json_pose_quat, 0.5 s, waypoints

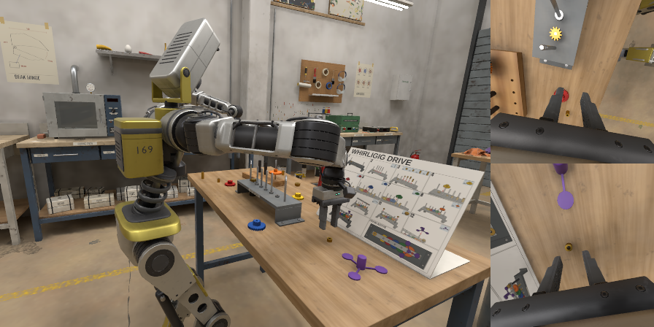R 404 -373 58, 0 0 -100, -99 15 0, 36. L 399 188 181, 1 0 -100, -99 16 -1, 31. Base. Camera -225 -824 407, 55 81 -22, 83 -56 2
{"right": {"position": [0.404, -0.373, 0.058], "rotation": [0.000, -0.650, 0.760, 0.000], "gripper": 0.036}, "left": {"position": [0.399, 0.188, 0.181], "rotation": [0.001, -0.647, 0.762, -0.003], "gripper": 0.031}, "base": [0.000, 0.000, 0.000]}

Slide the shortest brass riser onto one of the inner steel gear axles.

{"right": {"position": [0.404, -0.373, 0.055], "rotation": [0.001, -0.649, 0.761, 0.000]}, "left": {"position": [0.390, 0.318, 0.163], "rotation": [0.002, -0.647, 0.762, 0.001], "gripper": 0.035}}
